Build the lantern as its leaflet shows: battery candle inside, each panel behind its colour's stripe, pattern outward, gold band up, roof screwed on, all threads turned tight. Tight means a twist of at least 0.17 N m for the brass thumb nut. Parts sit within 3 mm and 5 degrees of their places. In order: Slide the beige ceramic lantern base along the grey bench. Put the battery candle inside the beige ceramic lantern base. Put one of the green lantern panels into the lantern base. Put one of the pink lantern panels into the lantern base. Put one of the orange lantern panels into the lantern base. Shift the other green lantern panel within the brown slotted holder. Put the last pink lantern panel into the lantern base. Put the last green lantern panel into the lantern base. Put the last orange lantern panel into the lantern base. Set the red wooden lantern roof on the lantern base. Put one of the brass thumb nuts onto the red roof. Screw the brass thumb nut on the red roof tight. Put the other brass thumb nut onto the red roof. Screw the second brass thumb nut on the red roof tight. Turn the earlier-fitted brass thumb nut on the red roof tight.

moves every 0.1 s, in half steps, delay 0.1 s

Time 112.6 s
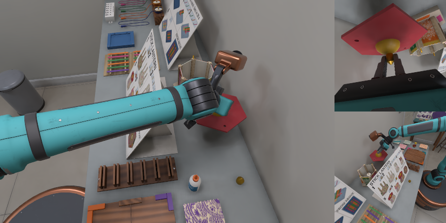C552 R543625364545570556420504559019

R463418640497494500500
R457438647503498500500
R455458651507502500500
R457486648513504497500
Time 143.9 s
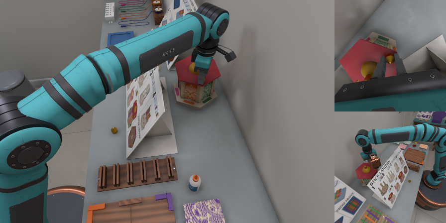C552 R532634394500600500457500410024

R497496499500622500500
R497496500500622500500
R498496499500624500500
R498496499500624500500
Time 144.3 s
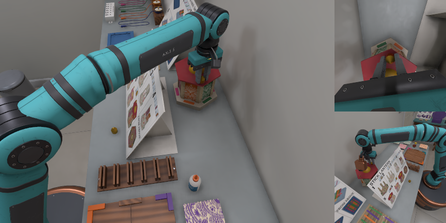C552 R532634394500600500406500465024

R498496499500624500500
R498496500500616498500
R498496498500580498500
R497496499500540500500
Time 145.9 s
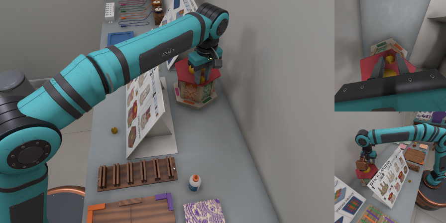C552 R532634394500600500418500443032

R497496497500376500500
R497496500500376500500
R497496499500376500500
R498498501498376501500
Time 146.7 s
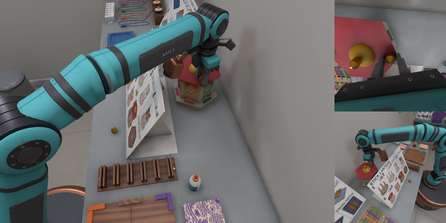C552 R532634394500600500544500410032

hold
hold
R498498499500524500484
R498498499500548500500
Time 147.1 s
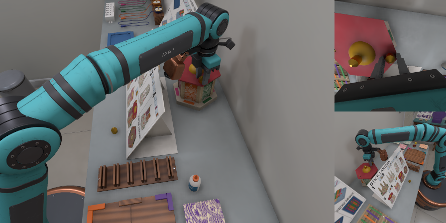C552 R532634394500600500546500411032

R498496499500582500500
R498496499500604500500
R498496500500618500500
R498498500500624500500
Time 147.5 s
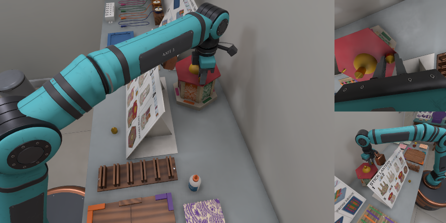C552 R532634394500600500495500400024

R498496498500624500490
R497496499500624500500
R497496499500624500500
R497496500500624500500
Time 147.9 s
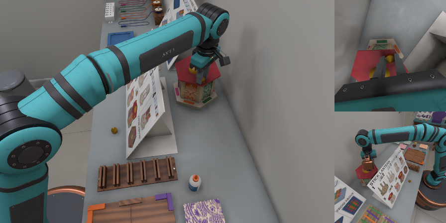C552 R532634394500600500426500432024

R498496499500624500500
R498496499501624498500
R498496499501624498500
R498496498500616498500
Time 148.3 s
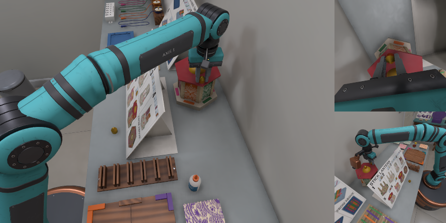C552 R532634394500600500400500504023

R498496498500580498500
hold
R497496499500510500500
hold
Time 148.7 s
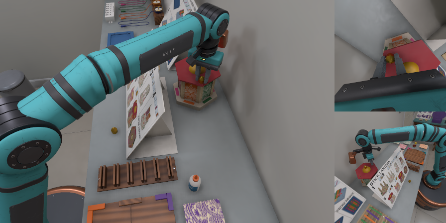C552 R532634394500600500412500547023

hold
R497496499499478498510
R497496499499452498509
R497496499500420500500
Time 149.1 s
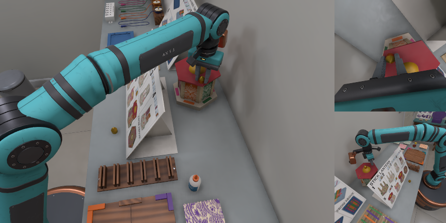C552 R532634394500600500409500541033

R497498499500396500500
R498498499500382500500
R498498498500376500500
R498496500500376500500
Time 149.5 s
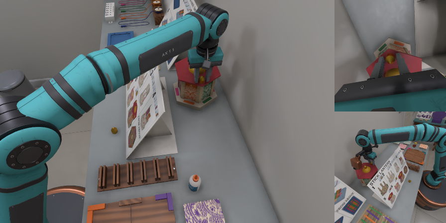C552 R532634394501600500402500478032

R498496499500376500500
R498496499500376500500
R497496497499376502500
R496496498498376501500
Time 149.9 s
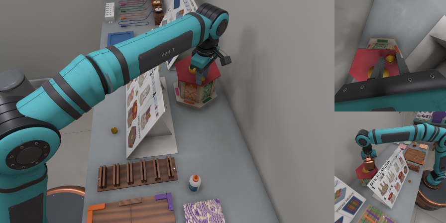C552 R532634394501600500446501416032

R497498499498376501500
R498498501500376500500
R498498500500384500500
R498496500500420500500
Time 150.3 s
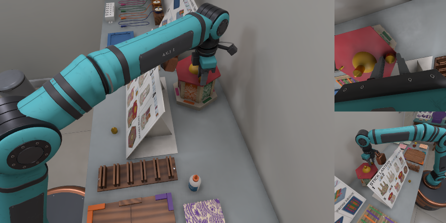C552 R532634394500600500522500402032

hold
R496496498498490499500
hold
hold
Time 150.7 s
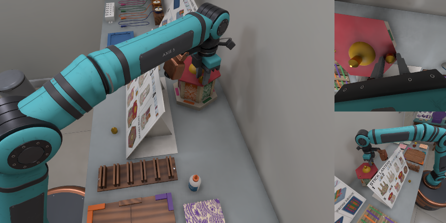C552 R532634394500600500546500411032

R498498499500522500483
R498498499501548498500
R498498499501582498500
R498498499500606500500
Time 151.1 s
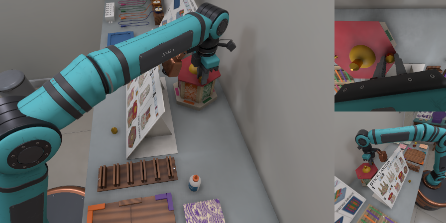C552 R532634394500600500530500405023

R498498500502620500500
R498498500502624500492
R498498498502624500500
R497498499502624499500
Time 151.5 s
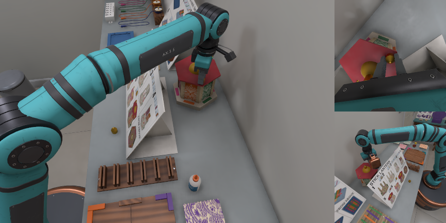C552 R532634394500600500457500410023

R497498499502624499500
R499498499501624499500
R498498499501622498500
R498498499501622498500
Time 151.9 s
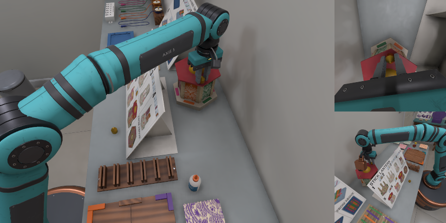C552 R532634394500600500406500466023

R498498500500624498500
R498498498500618498500
R498498498500580498500
R497498499499538498500
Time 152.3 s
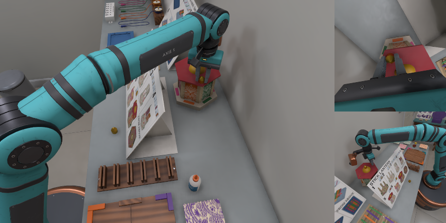C552 R532634394500600500408500539023

hold
hold
hold
R497498499499478498510
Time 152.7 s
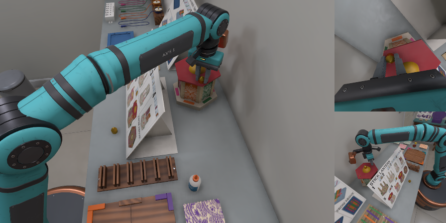C552 R532634394500600500412500547023

R497498499500454500509
R497496499500420500500
R497496499500396500500
R498496499500380498500
